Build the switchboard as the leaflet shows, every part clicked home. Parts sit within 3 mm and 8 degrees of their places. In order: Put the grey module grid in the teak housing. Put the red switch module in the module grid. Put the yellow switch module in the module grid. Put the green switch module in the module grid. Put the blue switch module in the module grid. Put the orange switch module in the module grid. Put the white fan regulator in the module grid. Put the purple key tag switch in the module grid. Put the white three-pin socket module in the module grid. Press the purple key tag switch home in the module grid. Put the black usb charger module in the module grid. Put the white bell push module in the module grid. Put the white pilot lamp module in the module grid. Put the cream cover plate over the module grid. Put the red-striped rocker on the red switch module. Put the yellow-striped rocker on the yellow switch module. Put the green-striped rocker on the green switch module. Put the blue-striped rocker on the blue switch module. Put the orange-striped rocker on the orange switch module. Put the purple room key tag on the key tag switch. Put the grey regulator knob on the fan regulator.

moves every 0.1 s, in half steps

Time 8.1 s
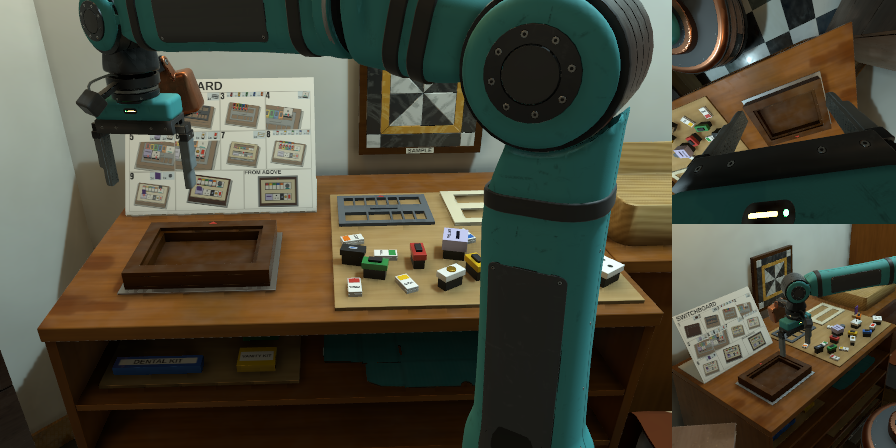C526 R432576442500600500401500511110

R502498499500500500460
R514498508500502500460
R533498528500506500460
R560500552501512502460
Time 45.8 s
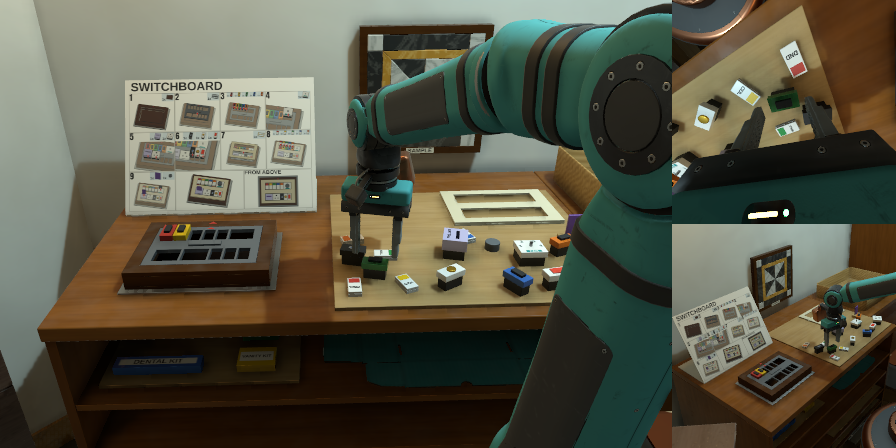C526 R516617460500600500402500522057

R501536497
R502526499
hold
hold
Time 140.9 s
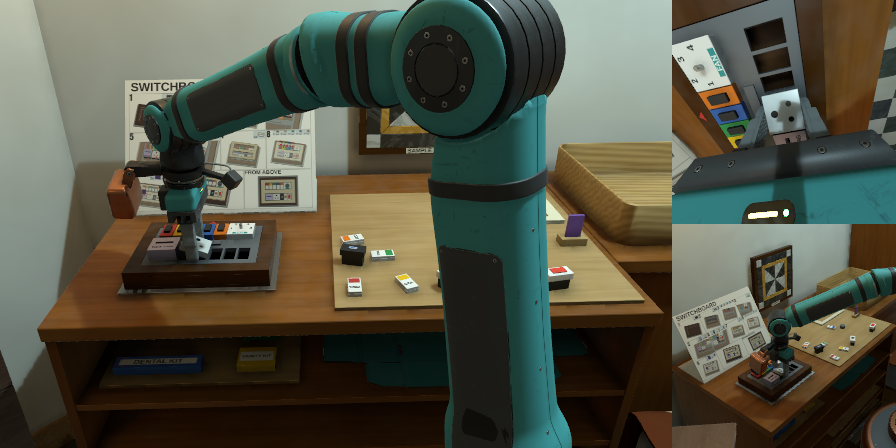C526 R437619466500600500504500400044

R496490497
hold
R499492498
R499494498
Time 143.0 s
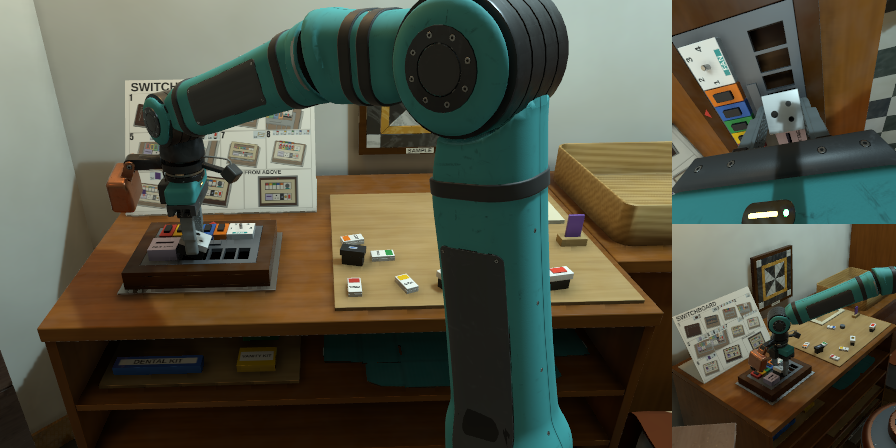C526 R437617467500600500503500400044

R501522497
R501520497
R501514497
R502506499
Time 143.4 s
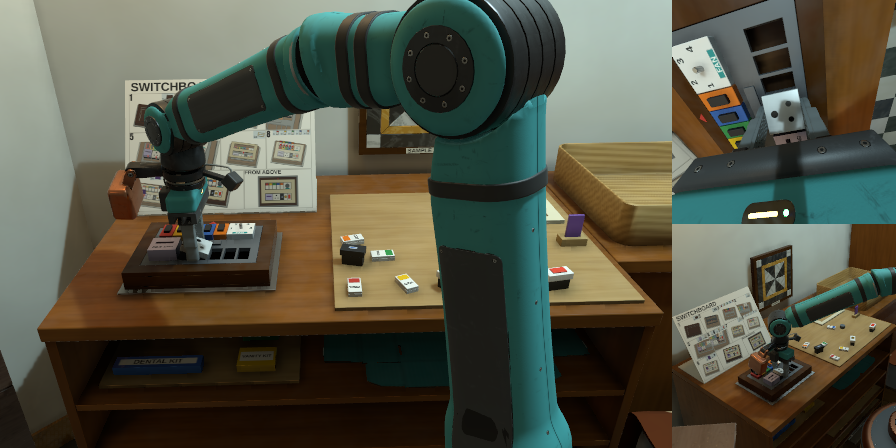C526 R437619467500600501503501400044

R502492499
R502480499
R502478499
hold
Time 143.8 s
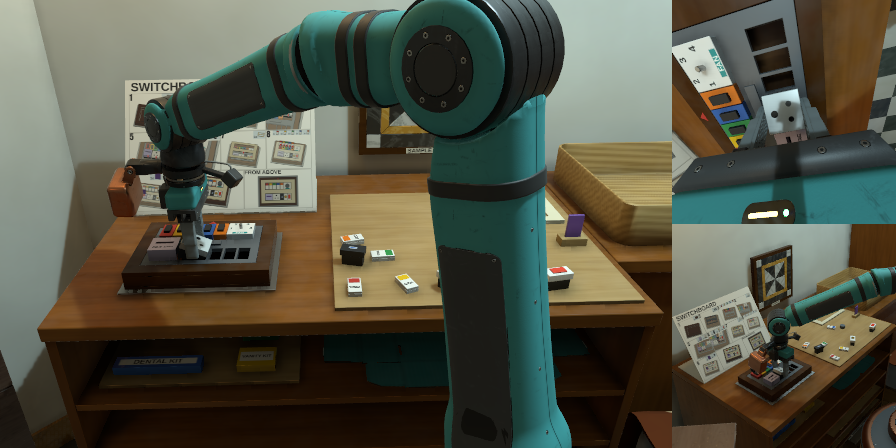C526 R437618467500600499503499400044

hold
R501494497
hold
hold
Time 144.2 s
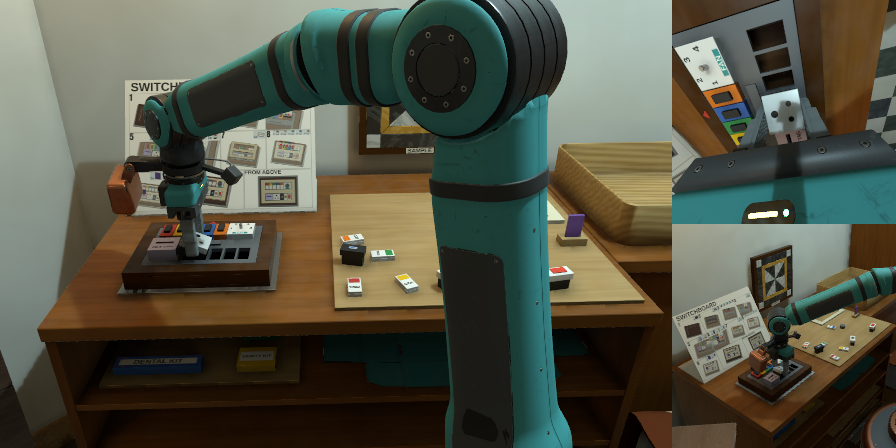C526 R437617467500600500503500400044

hold
R502494499
R502492499
hold
R501494497
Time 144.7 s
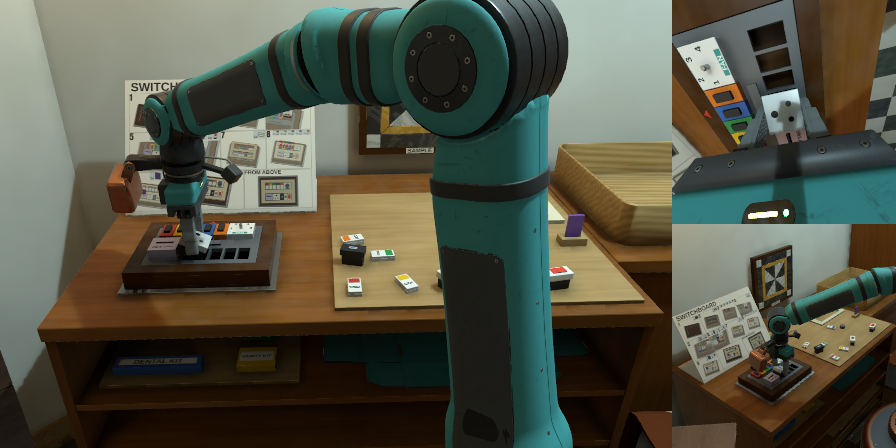C526 R437616467500600500503500400044

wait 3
R502496499
R502494499
R502492499
R502490499
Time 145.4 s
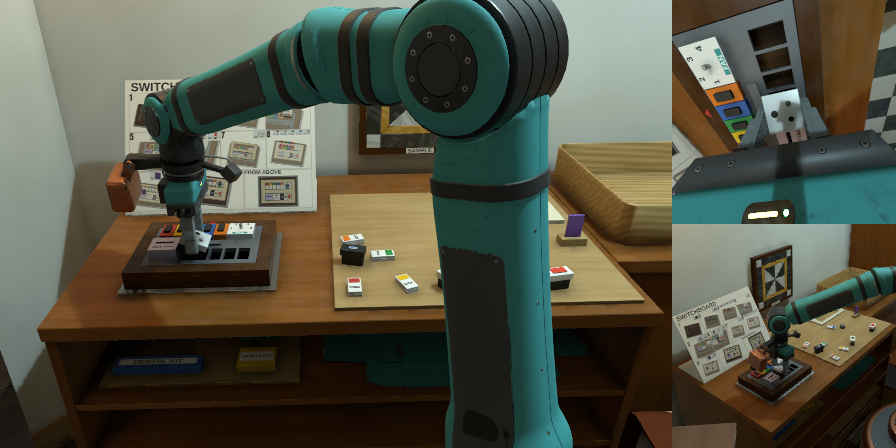C526 R437616467500600500503500400044

hold
hold
hold
R503496496
hold
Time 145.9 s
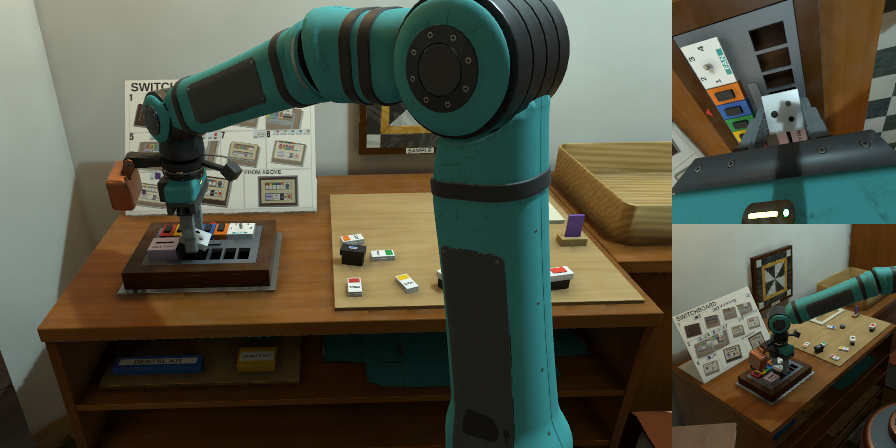C526 R437615467500600500503500400044

hold
hold
R504496498502500495500
R509496500502500487500
R518496499504500477500
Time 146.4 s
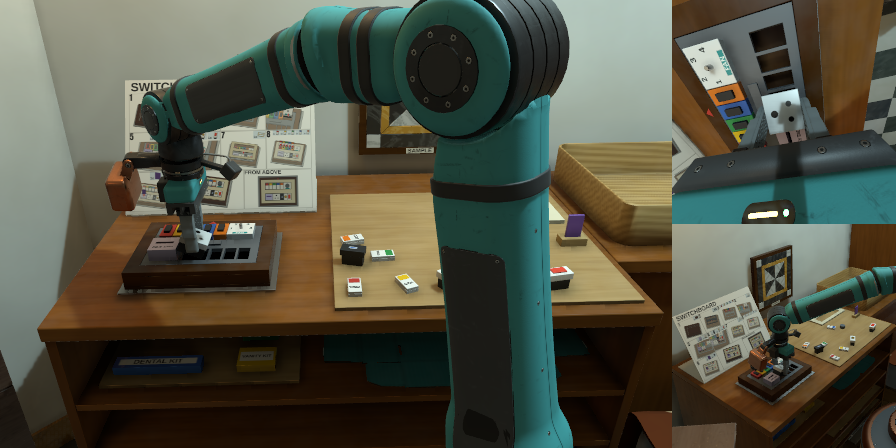C526 R437615467503600500503500400044

R527496499502500470500
R533496498502500462500
R536498499501500461500
R533502498501500463500
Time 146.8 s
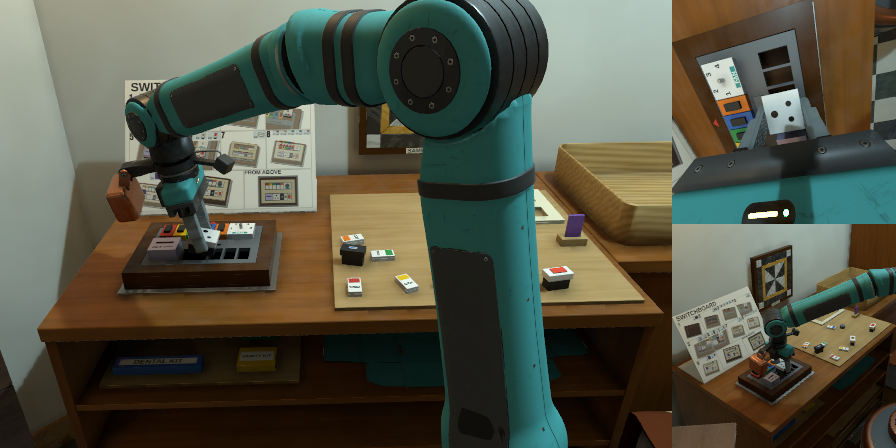C526 R442615467522598502504501400044

R527504499502500470500
R520506498501500481500
R512506498
R508506498
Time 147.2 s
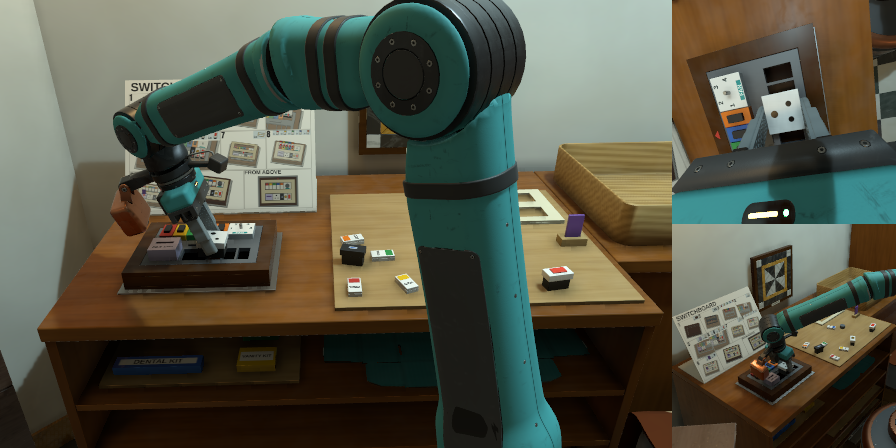C526 R446616467535594502504501400044

R504504498
R502502499500500500500
hold
hold
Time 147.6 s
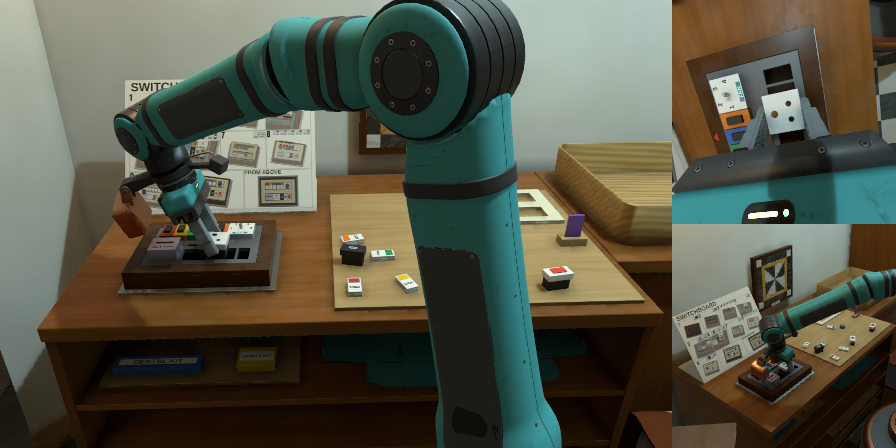C526 R446617467535594502504501400044

R501502497500500500513
hold
hold
hold
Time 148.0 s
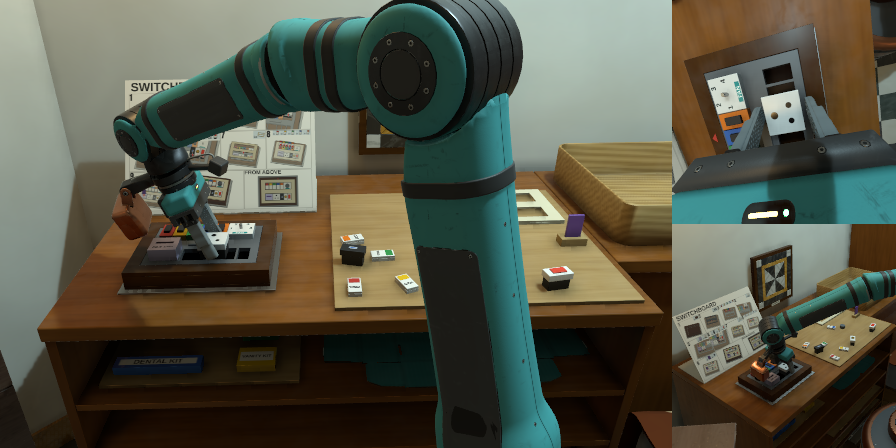C526 R446617467536593502504501400057

R502494499500500504500
R500492500500500509500
R500486500500500516500
R499480498498500526500
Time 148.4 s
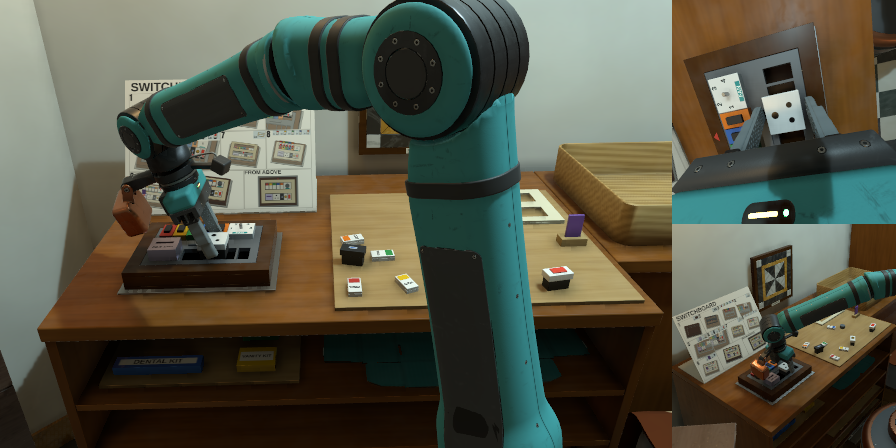C526 R446617467532595502504501400057

R501476497499500535500
R501472497498500542500
R501474497500500541500
R499482498499500535500
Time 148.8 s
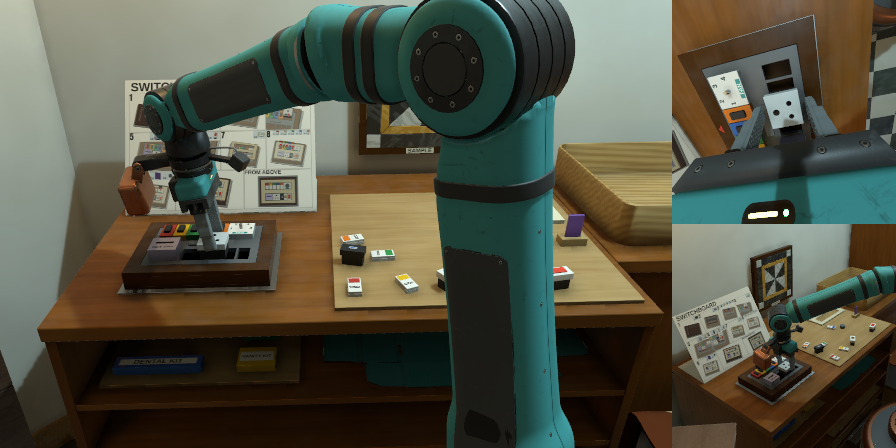C526 R446613467511599501504500400057

R499490498500500525500
hold
hold
hold
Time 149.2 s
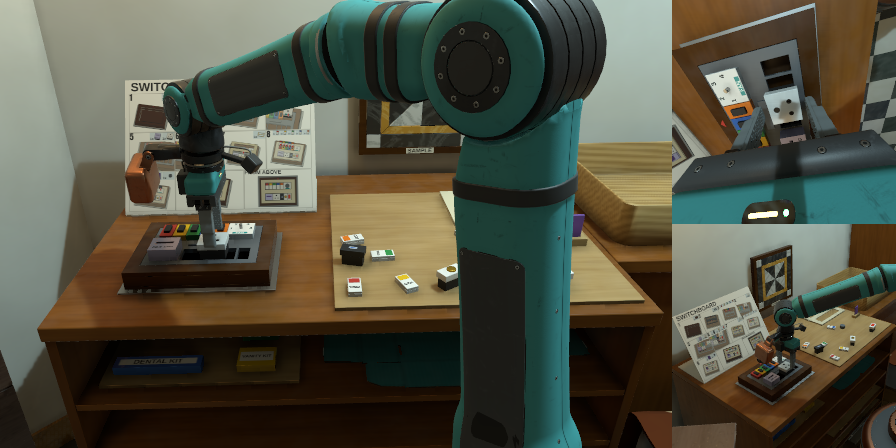C526 R445612467500600500504500400057

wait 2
R501502497
R499506498
R499510498
R501508497
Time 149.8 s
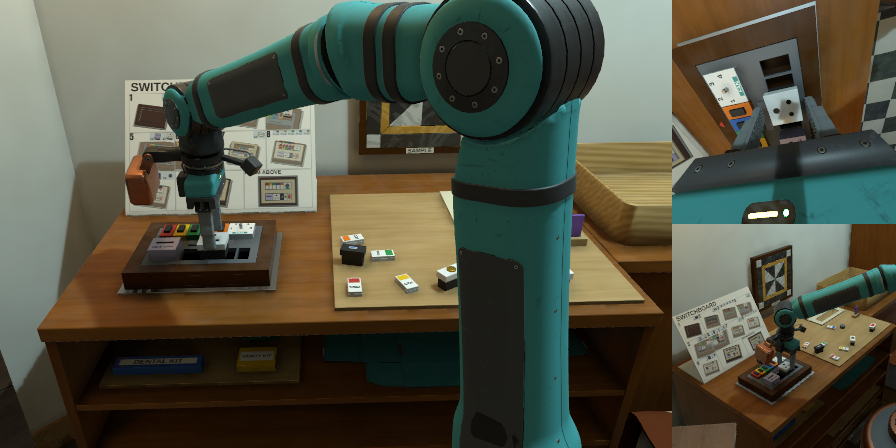C526 R445613467500600500504500400057

R501504497
hold
hold
R502498499500500500460
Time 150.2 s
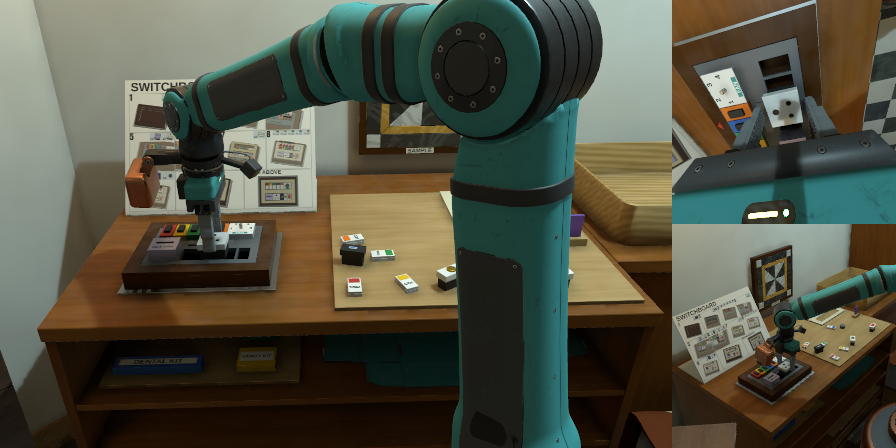C526 R445614467500600500504500400057

R502498499500500500460
R501498497500500500460
R501498497500500500490
R501498497500500500490
R502498499500500500490
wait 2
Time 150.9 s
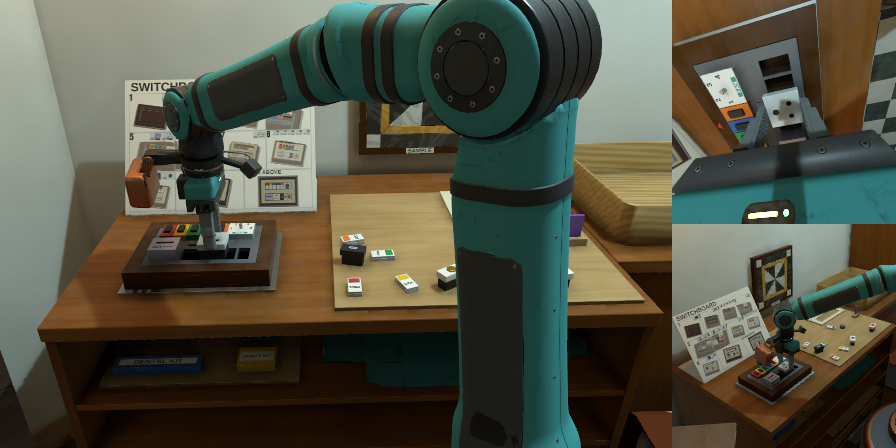C526 R445614467500600500504500400044

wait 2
R495488498
R486480496
R469478497
R459484495
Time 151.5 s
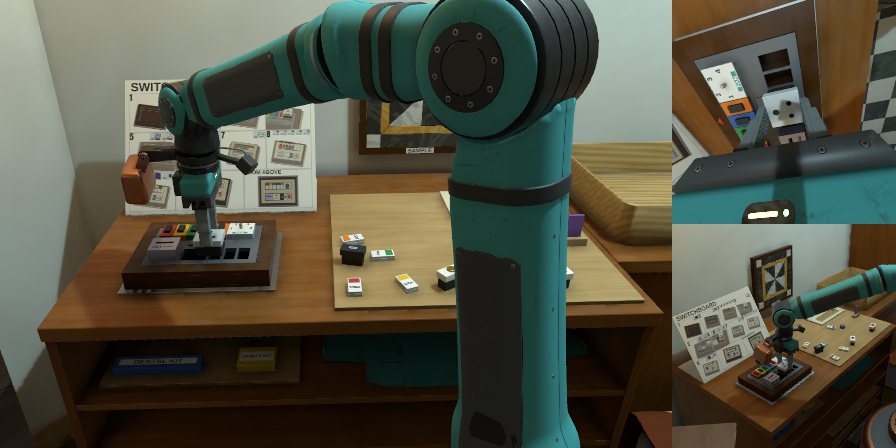C526 R443612467500600500504500400044

R457492496
R464494497
R478496498
hold
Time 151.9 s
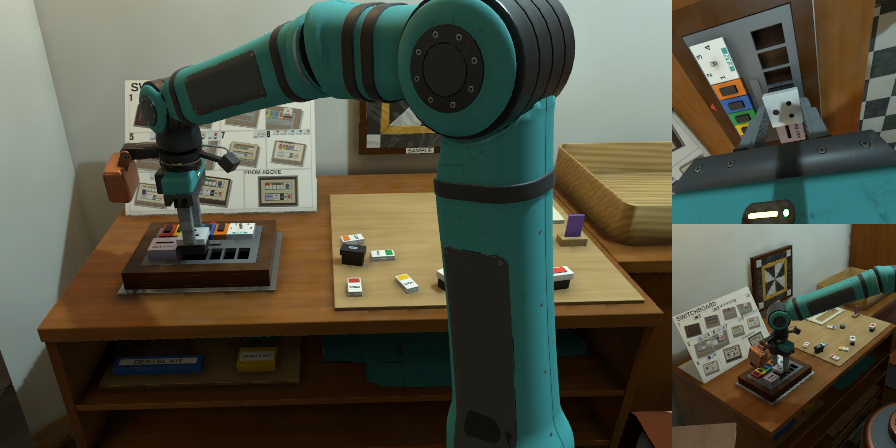C526 R436611466501600500504500400044

hold
hold
hold
R504502498500500504500
R504506498500500509500
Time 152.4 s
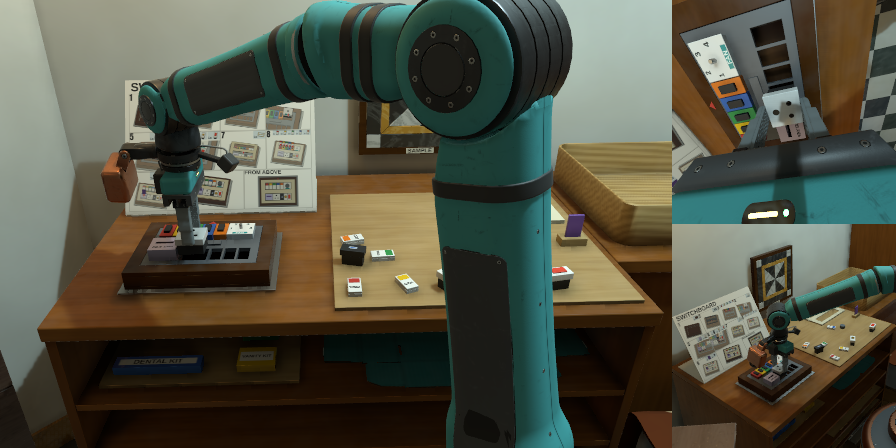C526 R436612467499600500504500400044

R505510497500500509500
R504510498
R502512499499500503500
R502510499
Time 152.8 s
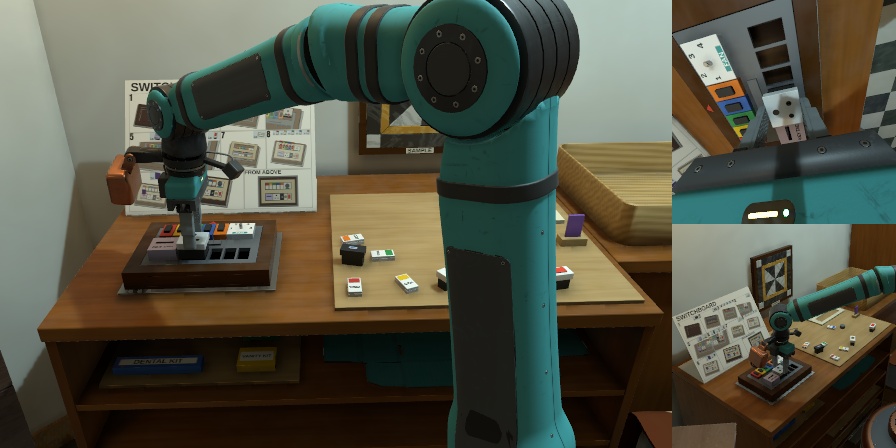C526 R436614467496600500503500400044

R501508497
hold
R501498497
hold
hold
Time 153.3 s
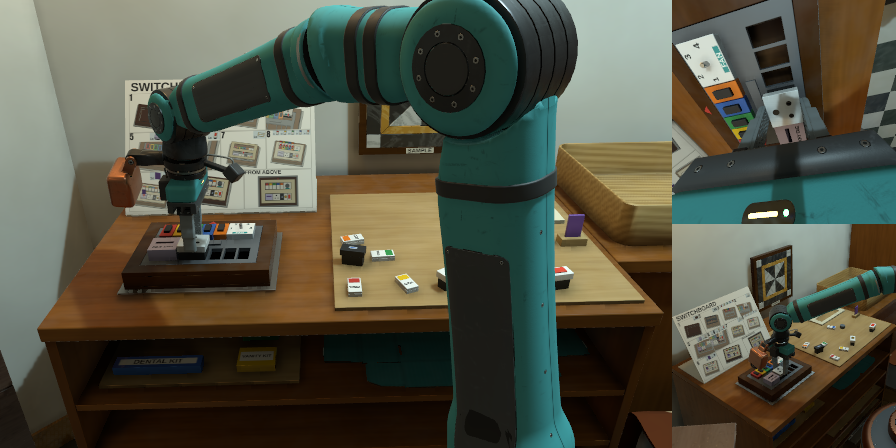C526 R436615467496600500503500400044

R501504497500500496500
R499510498501500493500
R499516498501500493500
R499516498502500495500
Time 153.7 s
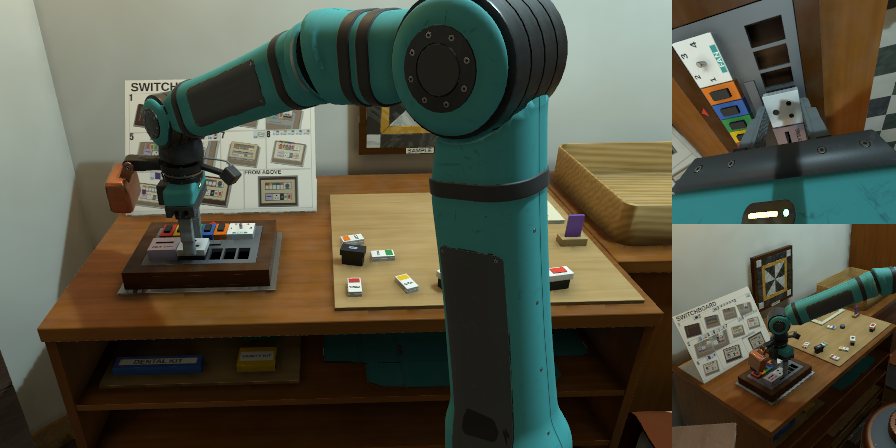C526 R436617467499600500504500400044

R502516499
R502518499
R502518499
R502520499
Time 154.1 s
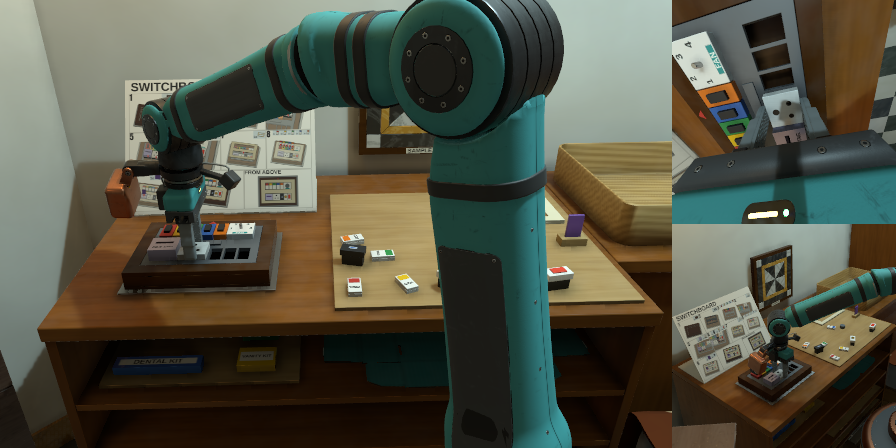C526 R436619467500600501503501400044

R502522499
R501518497
R501510497
R501504497
R502502499
hold
hold
R501496497
R501492497
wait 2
R501492497500500500510
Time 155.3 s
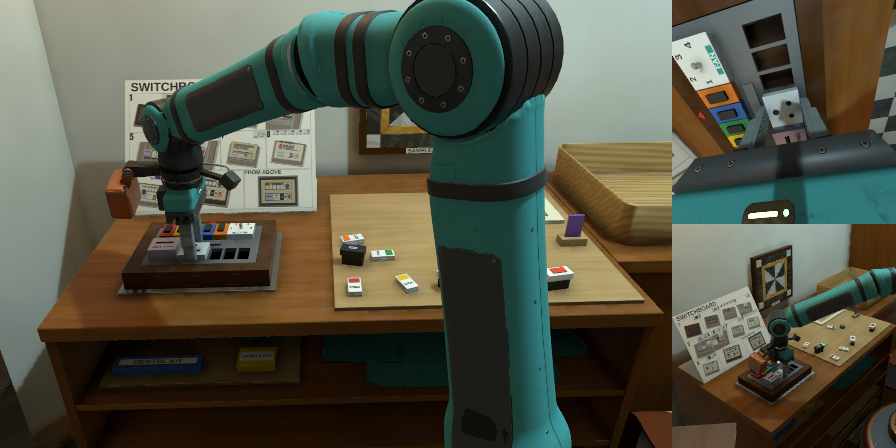C526 R436619467500600501503501400044

hold
hold
R504496498
hold
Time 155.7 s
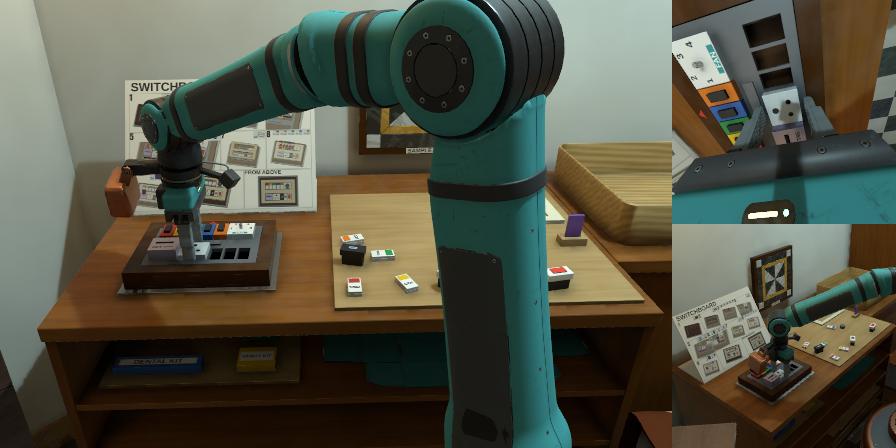C526 R436618466500600501503501400054

hold
hold
R499474498
R492454498
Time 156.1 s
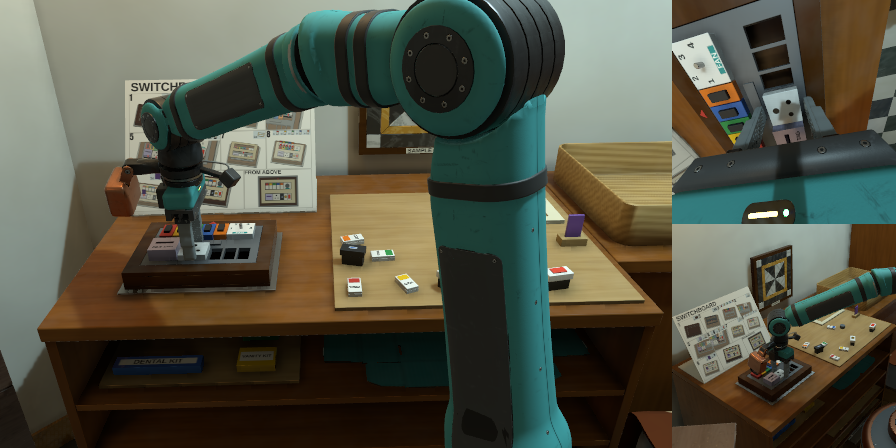C526 R436617466500600500503500400054

R464446497
R439460497
R430484497
R442500498
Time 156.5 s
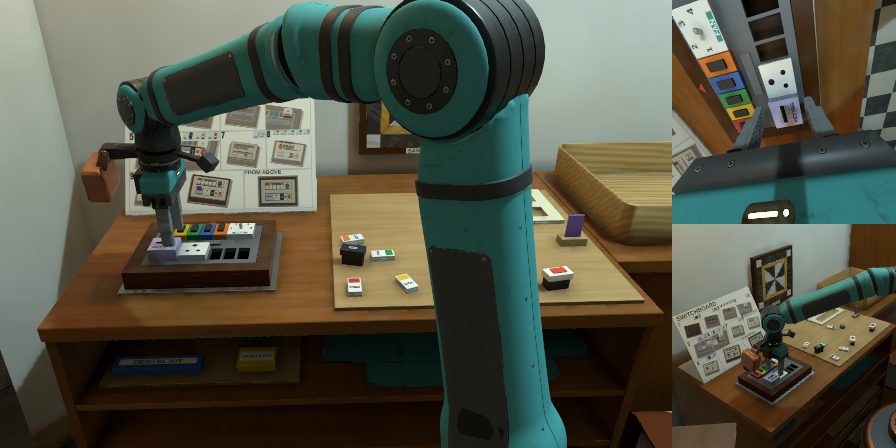C526 R427611466500600500503500400054

R467504498
R485502497
hold
hold
hold
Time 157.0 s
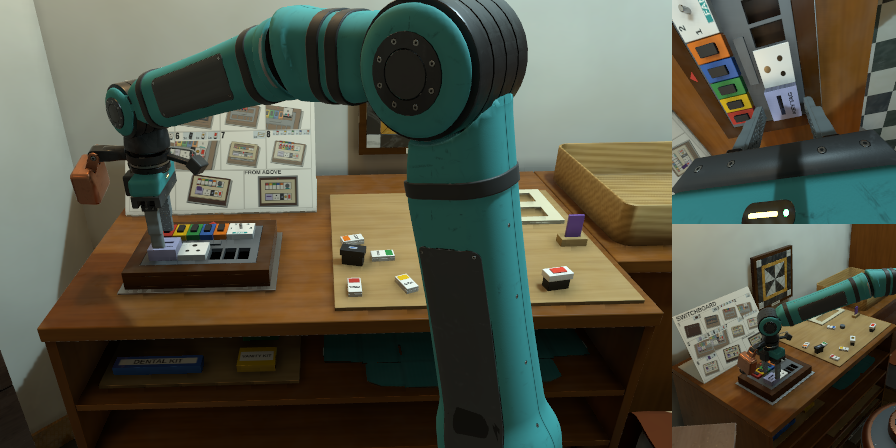C526 R423612466500600500503500400054

R501508497
R503518496
R503526496
R502524499
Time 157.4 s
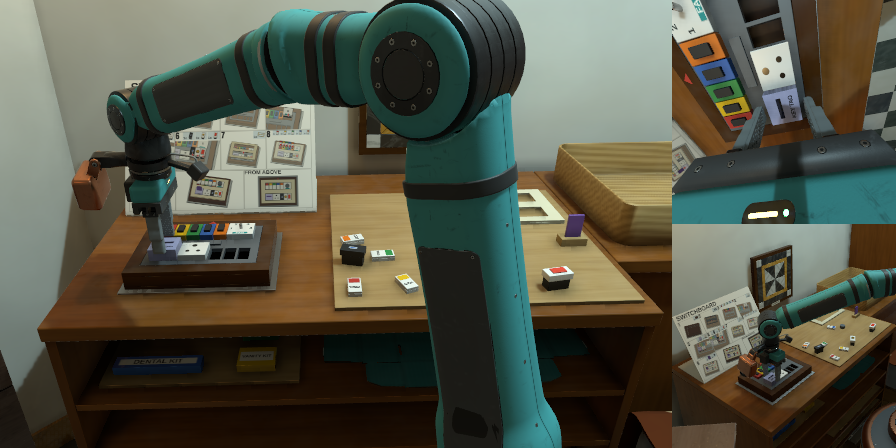C526 R423615466500600500503500400054

R502520499
R502514499
hold
hold
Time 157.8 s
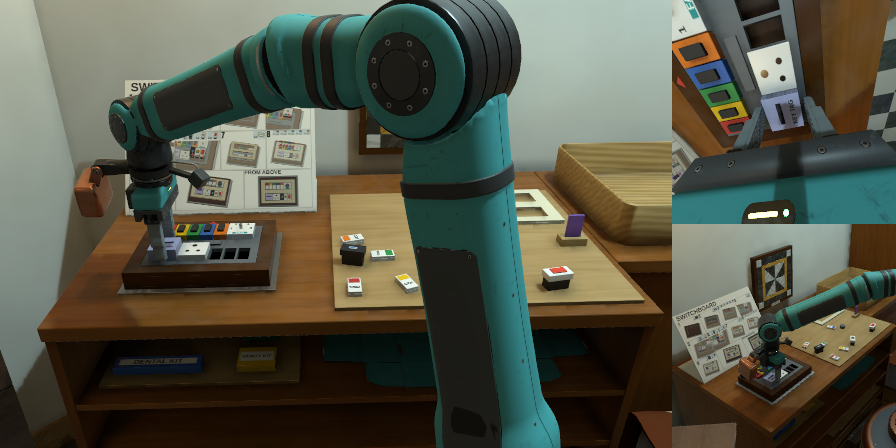C526 R424618466500600500503500400054

hold
R501496497500500500460
R501496497500500500460
R501496497500500500460
R501496497500500500490
R501498497500500500490
R501498497500500500490
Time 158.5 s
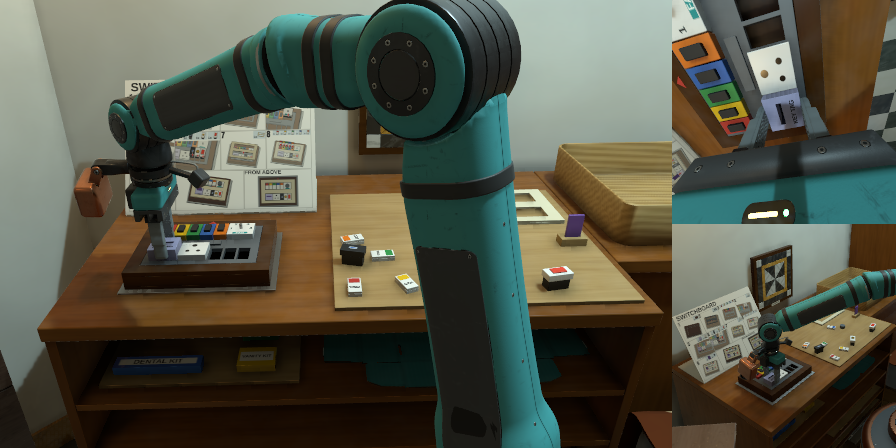C526 R424618466501600500503500400044

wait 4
R501502497
R501506497
R501512497
R501516497
R501516497498500501500
hold
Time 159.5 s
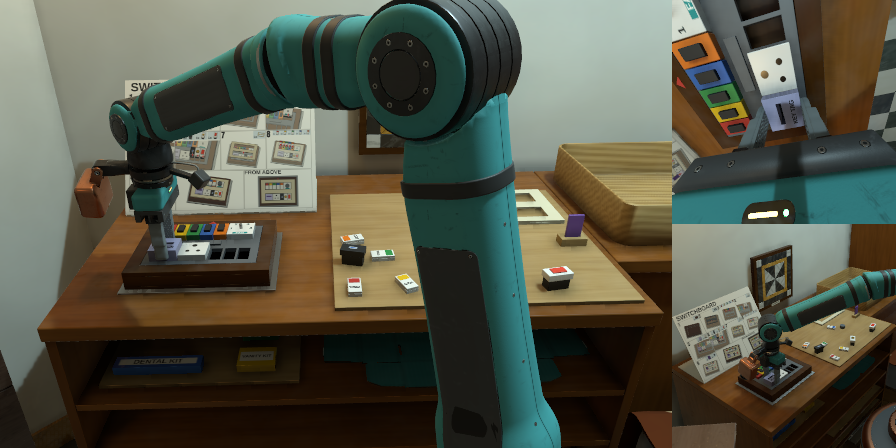C526 R424618466500600500503500400044

R501508497
R501502497
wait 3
R501496497
R501492497
hold
hold
R501492497500500500510
hold
hold
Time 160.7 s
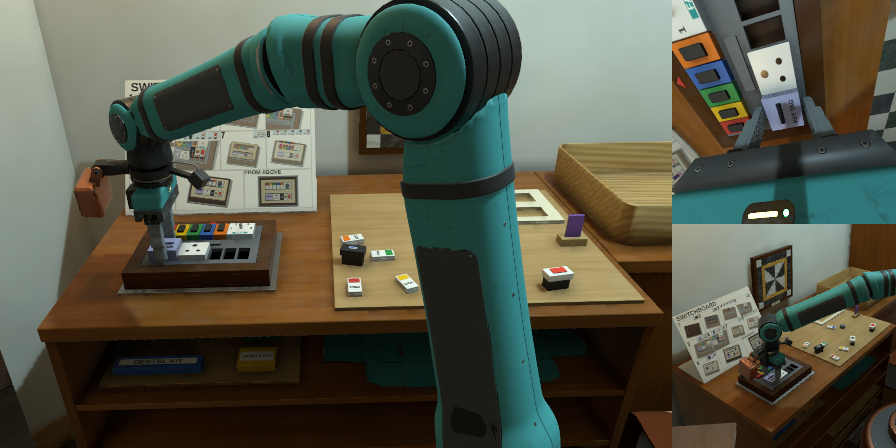C526 R424618466500600501503501400054

hold
hold
hold
R512476498500498500500
R527456499500494500500
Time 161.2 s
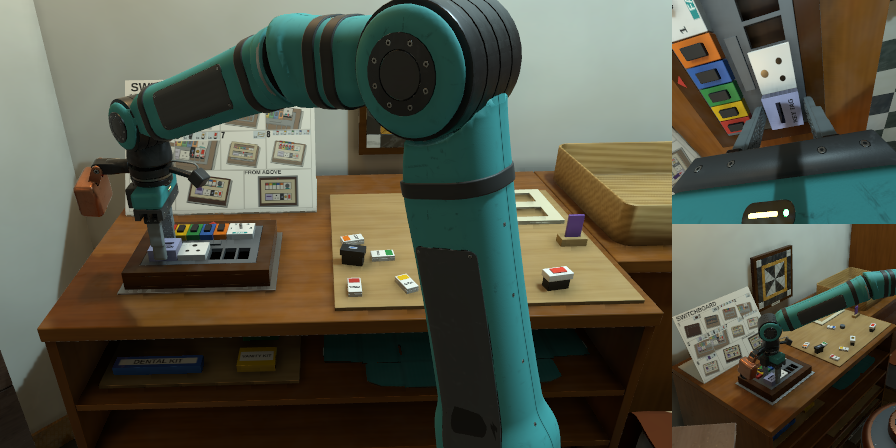C526 R424617466500600500504500400054

R563448502500484500500
R598460504500472500503
R626478506500460500500
R638488507500448500500
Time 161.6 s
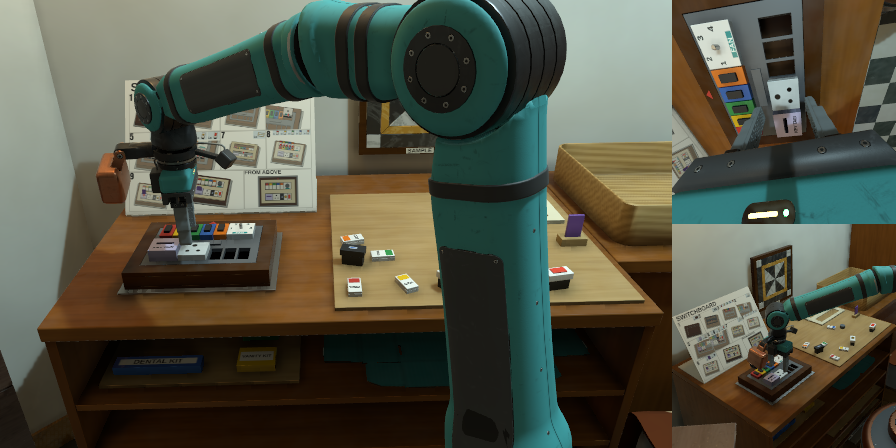C526 R437610467500600500517500401057

R640494506500436500500
R640496506500426500500
R640498506499418498500
R640498506501412497500
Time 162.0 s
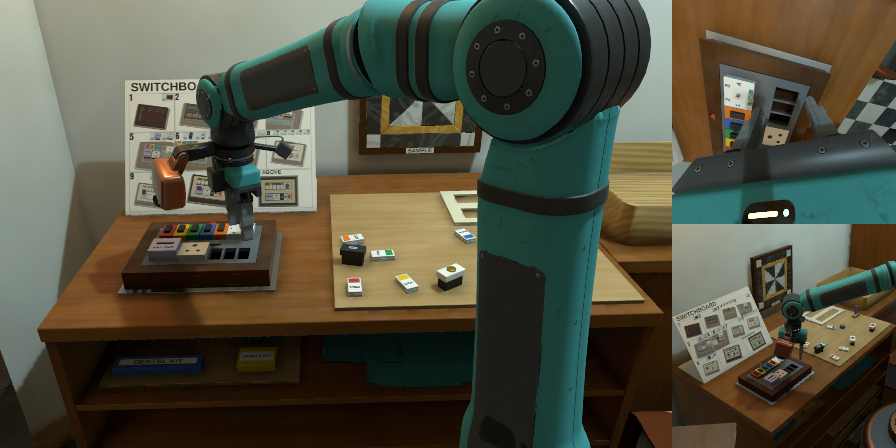C526 R460610468499600500554500416057

R639498509501412497500
R641498508502416499500
R641500508499428498500
R640504506499438498500
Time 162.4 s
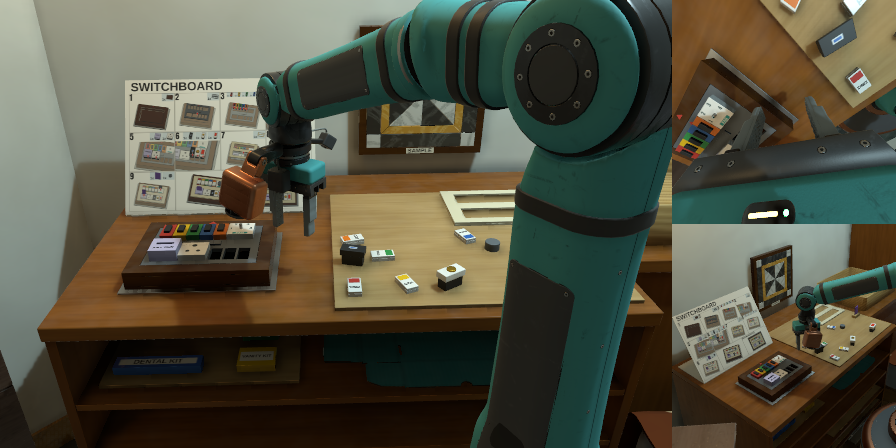C526 R484610470499600500588501452057

R629510507501452497500
R615516506501462497500
R586524503501476497500
R557528501501486497500
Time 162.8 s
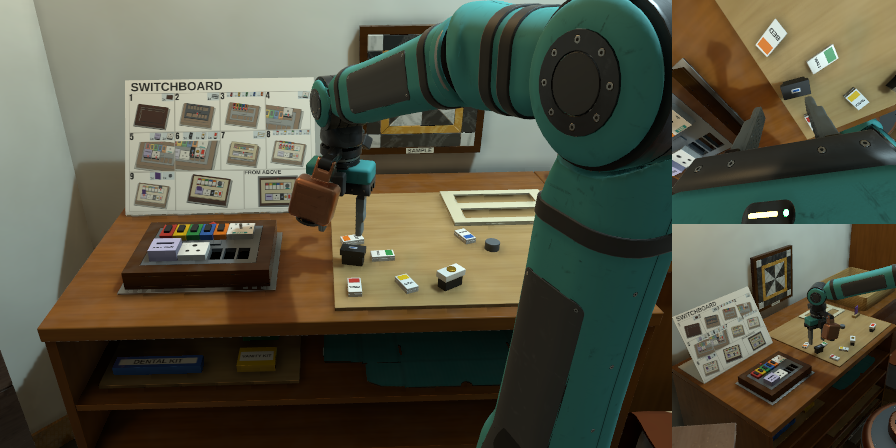C526 R503612471499600500597501475057

R530522500
hold
hold
R502498499500500500500
